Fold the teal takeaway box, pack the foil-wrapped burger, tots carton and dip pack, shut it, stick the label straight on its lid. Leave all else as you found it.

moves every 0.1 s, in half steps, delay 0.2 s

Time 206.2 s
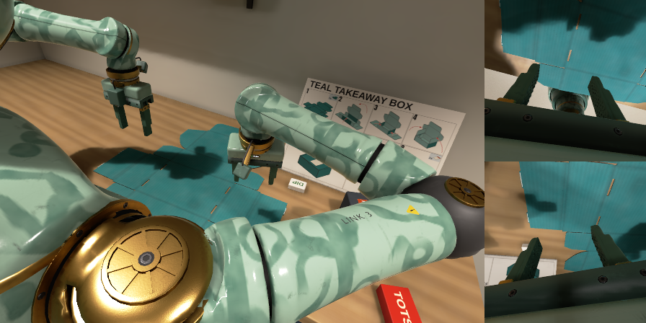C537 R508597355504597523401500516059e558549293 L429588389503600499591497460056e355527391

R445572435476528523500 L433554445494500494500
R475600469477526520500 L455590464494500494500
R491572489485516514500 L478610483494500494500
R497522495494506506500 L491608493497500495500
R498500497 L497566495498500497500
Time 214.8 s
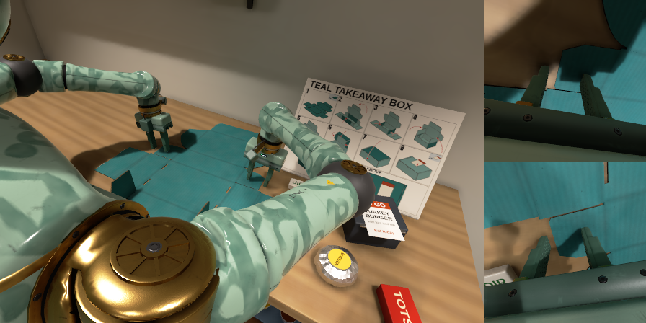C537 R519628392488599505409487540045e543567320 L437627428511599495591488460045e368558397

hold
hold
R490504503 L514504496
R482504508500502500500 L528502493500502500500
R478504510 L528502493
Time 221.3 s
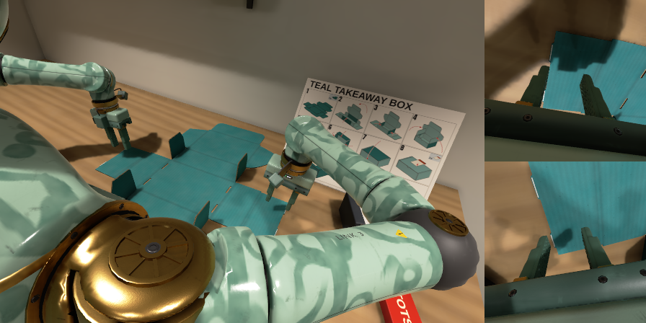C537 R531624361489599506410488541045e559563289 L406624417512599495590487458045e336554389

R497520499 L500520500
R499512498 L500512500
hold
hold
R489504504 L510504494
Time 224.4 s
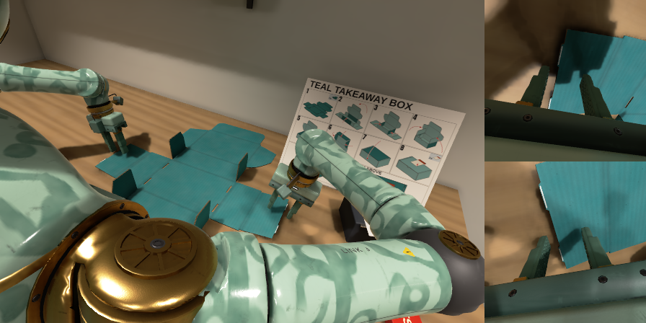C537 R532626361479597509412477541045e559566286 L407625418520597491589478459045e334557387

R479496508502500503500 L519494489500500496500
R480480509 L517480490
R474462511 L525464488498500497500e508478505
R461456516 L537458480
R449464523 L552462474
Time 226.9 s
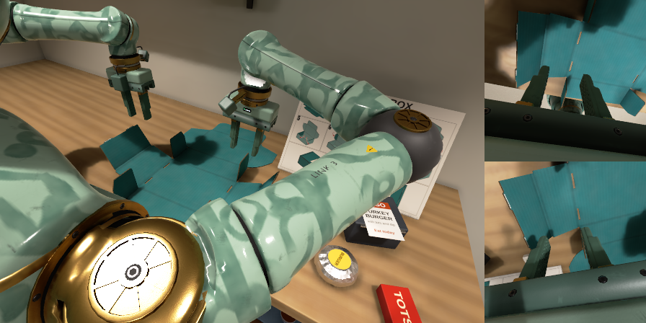C537 R506584373493600503410493542045e549539311 L433584406507600497591493459045e358530393

hold
hold
L499500498
R501498497
L499498498
hold
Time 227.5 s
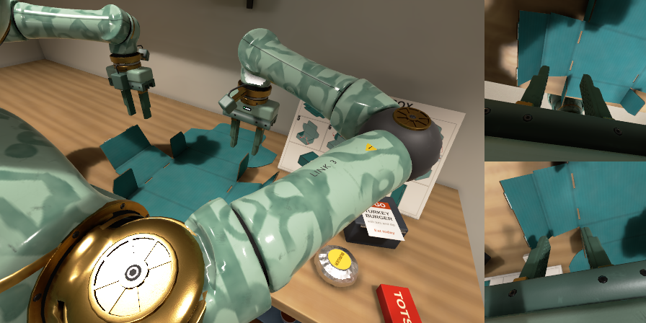C537 R506585373493600503410493542045e549539311 L433584406507600497591493458045e358530393

hold
L499500498
R482506506502480499500 L495506484503520501540
R456516516506448499500 L493514460503552501540
R438522525509426499500 L488522444503576501538
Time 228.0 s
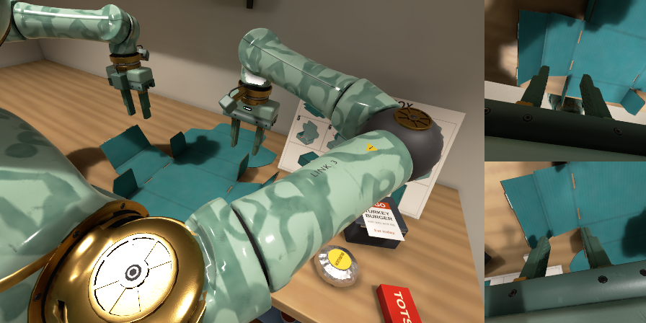C537 R504585373493600503407493537045e548539312 L433584405506600497588493453062e358530393

R433524528511420498500 L487524438503582501500
R432524526511420498500 L488522437503582501500
R432524526509420499500e464548549 L488522437504584502500
R432524526510420501500e460552547 L488524437504582502500
R432524526510420501500e456550544 L489524439503580501500
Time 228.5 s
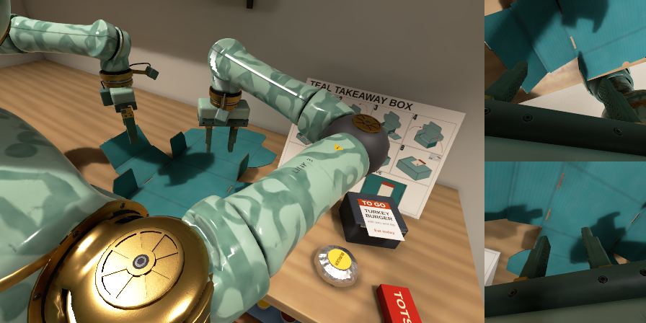C537 R485592381491599505410494457045e539550325 L430591387502600498524498403100e356537394

R434522525511420498500e453546542 L488522440501582502500
R434524525511420498500 L488524440502582503500
R447544520509438499500 L490532452503564501500
R471582510505468501500 L496546474500530500500
R490610503503490501500 L499556494
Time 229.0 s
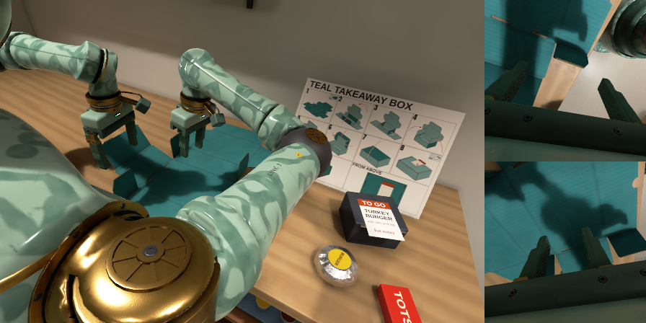C537 R468602387488599505456499410045e526563335 L427600372500600500458500409100e359545396

R500620500e487592478 L500560500
R502600499 L499556498
R501562497 L499550498
R501534497 L499546498
R502526499 L499546498
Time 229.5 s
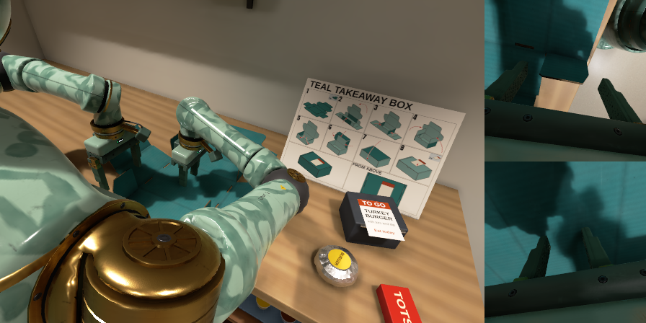C537 R468627387487599505458500409045e523583331 L427615372500600499457500410100e359556396

R502520499 L499534498
R501518497 L500516500
hold
hold
hold
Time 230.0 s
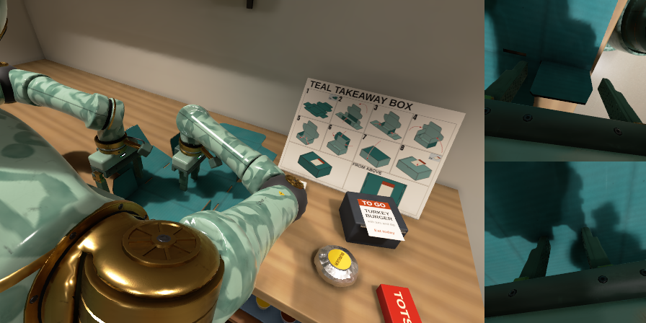C537 R468628387488599506458501409045e523584331 L427621372500600500458500409100e359562396

hold
hold
L500500504
L501500506
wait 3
L506494506
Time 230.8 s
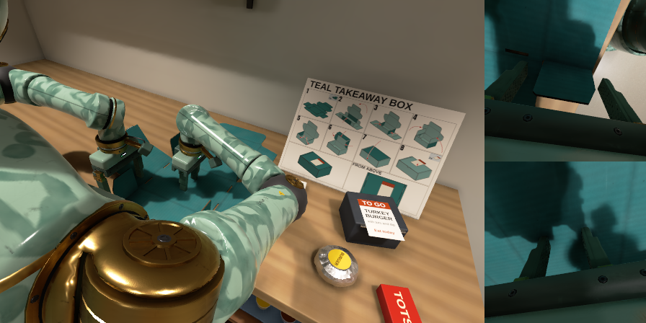C537 R468628387488599506458501409045e523584331 L427621373500600500458500409100e359562396

L510488513
L511480514
L510472517
L514462527502500499500
L519456535506500499500
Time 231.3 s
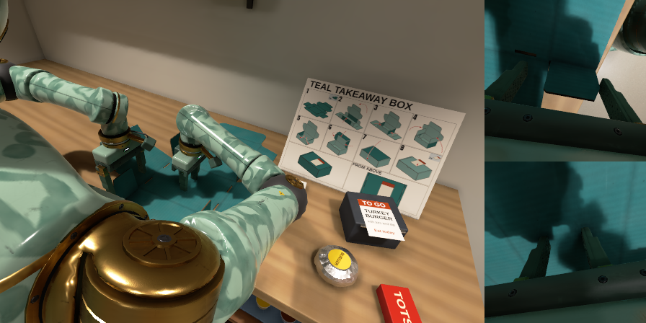C537 R468628387488599506458501409045e523584331 L430616376500600500458500409101e360559396

L524458544510500497500
L528464551510500497500
L529474557510500494500
L531484561512500493500
L531496561511500496500e515512503
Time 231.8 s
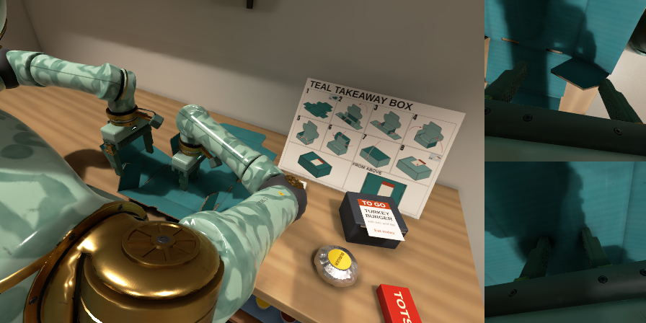C537 R468628387488599506458501409045e523584331 L436605388503600505458506410101e362552397

R501514497 L530506559510500497500
R501492497 L525514550
R502462499 L519516535505500497500
R501412502 L510512517
R502380492 L503508505
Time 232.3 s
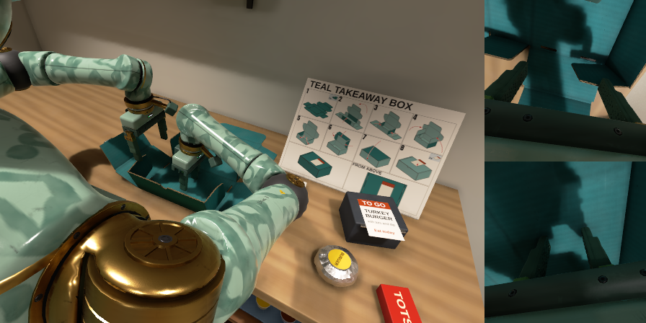C537 R468625387488599506458500409045e524582332 L442606400504599509458510410100e367554397

R505398453496500493500
R506436415493500488500
R491476406492500491500e526466485
R476508419495500496500
R482546457
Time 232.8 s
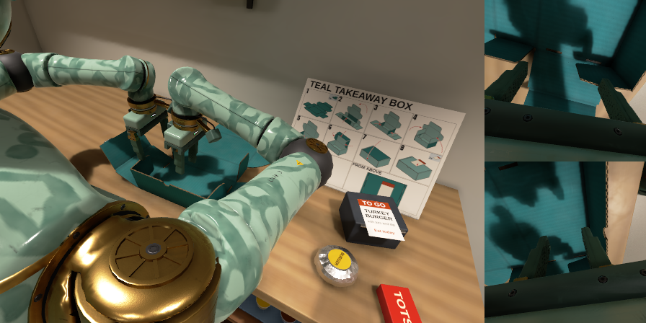C537 R468604373493600504458501409045e531564332 L442606400505599510458511410100e367555397

R497576495
R505590513
R506588515e490574483
R505568509
R503540505
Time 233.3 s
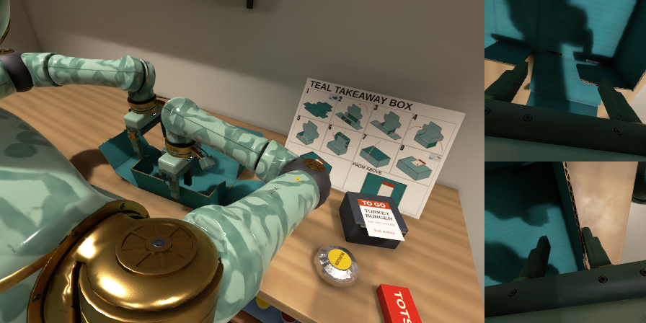C537 R467622370494600502458499409045e530578329 L442606400505599510458511410100e367555397

R503526505
R502524503 L501506506
R501518502 L520488542495500503500
R501518502498500501500 L540470583490500506500
L550478605488500507500
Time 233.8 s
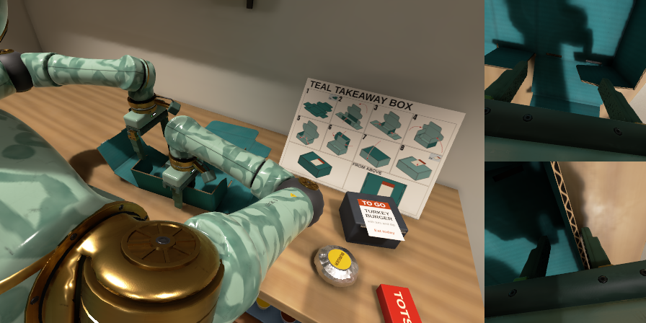C537 R467628371495600504458502409045e529582327 L445603406503600507457508410100e369554397

L550498612490500506500
L533528580492500502500
L513558534
L501566509
L499556503
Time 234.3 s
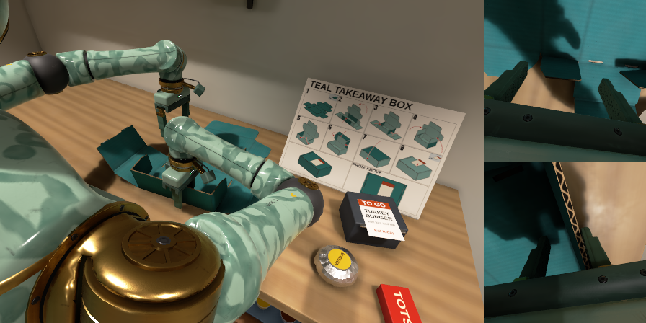C537 R467628371495600504458502409045e529582327 L452609425500600499457499410100e387557396

L501550502
L501548502
L501534502
hold
L502504503
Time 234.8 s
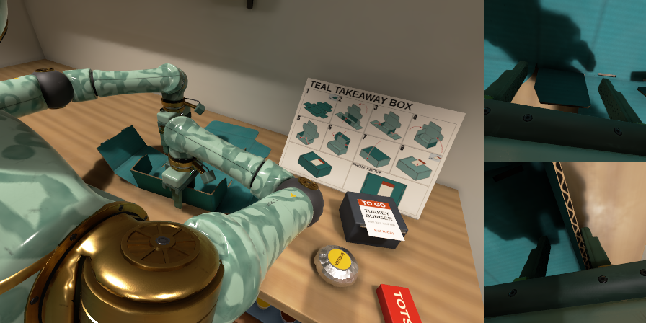C537 R467628371495600504458502409045e529582327 L452620425500600499457500410100e386564396

hold
hold
L490498499501494502500
L477494497501484502500
L476484495500484500500
L486476488
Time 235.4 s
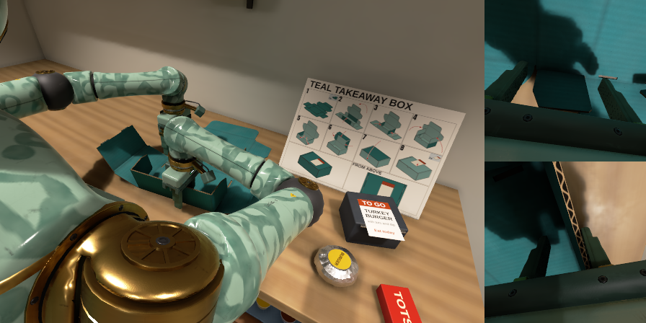C537 R467628371495600505458502409045e529582327 L450620425500600500463500407100e384564396

L490466478
L488458468
L485460455
L482468446
L485482458
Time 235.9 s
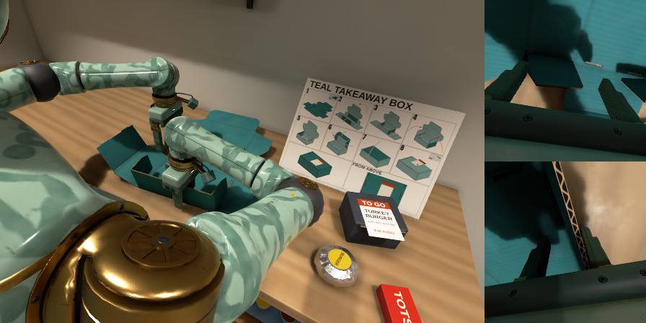C537 R467628371495600504458502409045e529582327 L446610418501600502466502406101e376558397

L493498481
hold
hold
L501502497497500502460
L500498496496500500460
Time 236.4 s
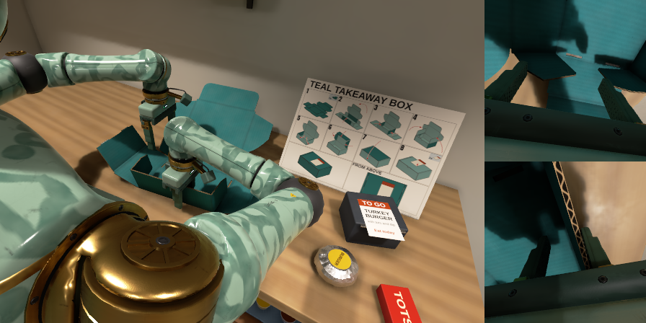C537 R467628371495600504458502409045e529582327 L445607413500600502466502406101e374555398

L495502480496500500460
L489508465497500502484
L485512458
L485516458
L487516461
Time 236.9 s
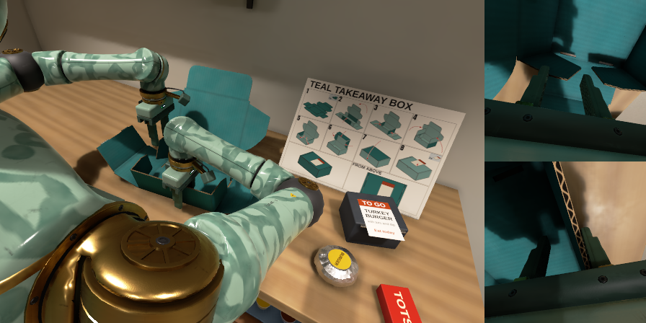C537 R467628371495600505458502409045e529582327 L443606406500600502466502406045e371554398

L489516465
L492518479
L497520495
L498520497
hold
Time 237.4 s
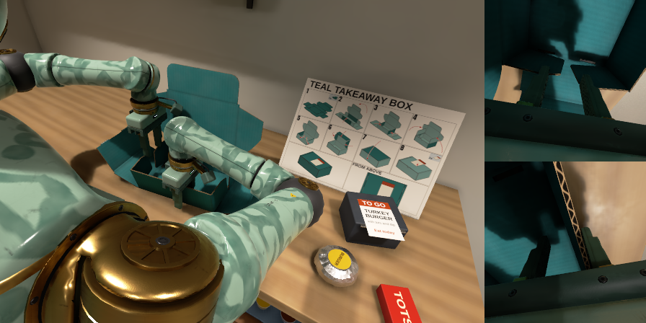C537 R467628371495600505458502409045e529582327 L440608400500600501466501406044e368555397

hold
R503464505497494502520 L500524500497502499485
R505412509497490502500 L501528502
R502380508497488502500e510412524 L501524502498500501500
R512382505498482501500e511420514 L500524504
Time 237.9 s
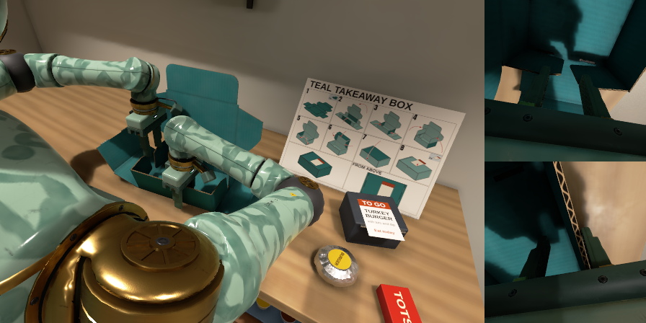C537 R468623371495600504460502408065e530575330 L441609400501600501466501406027e368556397

R557404501508458498500e536450479 L500526504
R603430497519432496500e564488439
R626442493522418494500e570510422
R630450493523416491500e562522417
R629470494522416490500e547540419
